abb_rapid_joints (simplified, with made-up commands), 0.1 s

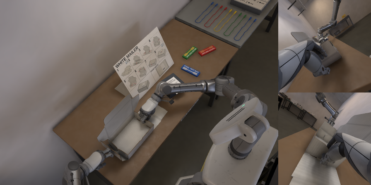R joints 25 44 -35 105 99 -50 -55, 552 -112 33, 5 45 -89, 13 88 45, 0, tips 19 44 121, 19 60 124, 7 48 68, -11 47 60. L joints 51 63 -62 91 144 -55 -87, 569 207 91, -4 -45 -89, 6 89 -45, 41, tips 14 -23 134, 26 -81 135, 7 -80 135, -11 -43 70. Torso joints 754. Base. Camera 96 428 1376, 37 -43 -82, -81 -58 -7
T_ROB_R: MoveAbsJ [24.8,44.3,-35.2,104.8,98.8,-50.3,-54.5], v10, fine, tool0;
T_ROB_R: g_MoveTo 0.0;
T_ROB_R: Set_thumb [18.6,43.5,121.2];
T_ROB_R: Set_index [18.9,59.9,124.3];
T_ROB_R: Set_middle [7.1,48.4,67.6];
T_ROB_R: Set_ring [-11.2,47.2,60.0];
T_ROB_L: MoveAbsJ [50.8,63.4,-62.4,90.9,144.3,-55.2,-87.2], v10, fine, tool0;
T_ROB_L: g_MoveTo 41.2;
T_ROB_L: Set_thumb [14.1,-23.3,133.7];
T_ROB_L: Set_index [25.6,-81.2,135.2];
T_ROB_L: Set_middle [6.7,-80.3,134.7];
T_ROB_L: Set_ring [-10.9,-43.2,70.3];
Set_torso [753.7];
Set_base [0.0,0.0,0.0];

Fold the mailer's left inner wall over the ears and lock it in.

T_ROB_R: MoveAbsJ [24.9,43.9,-35.4,103.8,99.3,-50.7,-54.9], v40, fine, tool0;
T_ROB_R: Set_thumb [24.7,54.2,118.0];
T_ROB_R: Set_index [22.4,44.6,115.0];
T_ROB_R: Set_ring [-11.1,47.1,60.3];
T_ROB_L: MoveAbsJ [47.6,61.3,-57.5,91.9,143.1,-54.9,-85.6], v200, fine, tool0;
T_ROB_L: g_MoveTo 49.8;
T_ROB_L: Set_thumb [13.0,-17.9,134.2];
T_ROB_L: Set_index [26.1,-83.9,135.5];
T_ROB_L: Set_middle [6.6,-85.2,135.6];
T_ROB_L: Set_ring [-10.9,-43.3,71.9];
